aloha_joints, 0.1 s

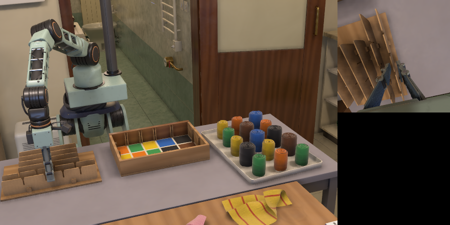R joints 32 58 22 63 -20 63 -99, 628 -228 61, 0 0 -100, 100 -2 0, 22. Torso joints 372. Base. Camera 1978 -191 801, -88 26 -39, 30 95 -5
[0.554, 1.006, 0.376, 1.097, -0.356, 1.101, -1.725, 0.16, 0.372, 0.000, 0.000, 0.000]

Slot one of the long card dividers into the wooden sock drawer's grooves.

[0.561, 1.006, 0.380, 1.098, -0.352, 1.095, -1.731, 0.00, 0.372, 0.000, 0.000, 0.000]
